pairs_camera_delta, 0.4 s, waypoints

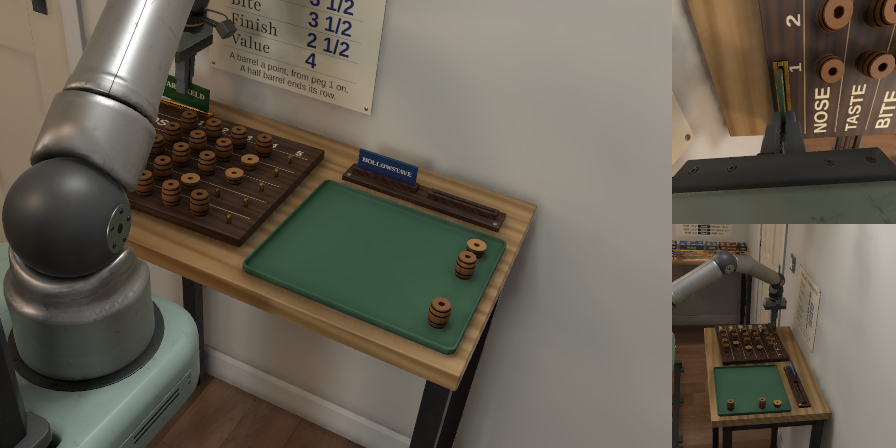R -287 -262 1307, -17 77 61, -40 51 -76, 4. Base. Camera 1526, 9 -80 -59

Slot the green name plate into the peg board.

position x=+1 y=+8 z=+4 rotation rx=-0.1 ry=+0.3 rz=+0.0 grip=-4 | base forward=+0 left=+0 turn_left=+0.0
